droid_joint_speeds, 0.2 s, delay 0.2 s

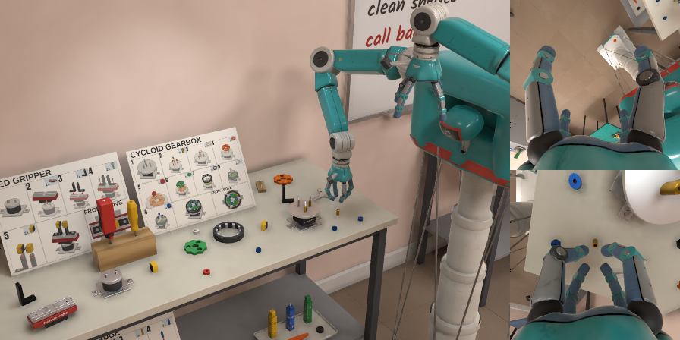R joints 49 79 -108 123 -138 44 5, 224 -391 76, 0 0 -100, -31 -95 0, 29, tips 0 -21 123, 21 0 123, 0 21 123, -21 0 123. L joints 111 42 -63 85 -64 110 -16, 409 92 607, 0 0 -100, 0 -100 0, 126, tips 0 73 123, 73 0 123, 0 -73 123, -73 0 123. Torso joints 623. Base. Camera 1492 1047 1151, -48 -75 -45, -84 54 -1

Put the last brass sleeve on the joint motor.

[-0.01, -0.06, -0.04, -0.07, -0.04, -0.04, 0.04, 0.77, 0.000, 0.000, 0.000, 0.000, 0.000, 0.000, 0.000, 0.000, 0.000, 0.000, 0.000, 0.000, -0.01, 0.00, 0.00, 0.01, 0.00, -0.01, 0.01, 0.00, 0.000, 0.000, 0.000, 0.000, 0.000, 0.000, 0.000, 0.000, 0.000, 0.000, 0.000, 0.000, 0.004, 0.000, 0.000, 0.00]
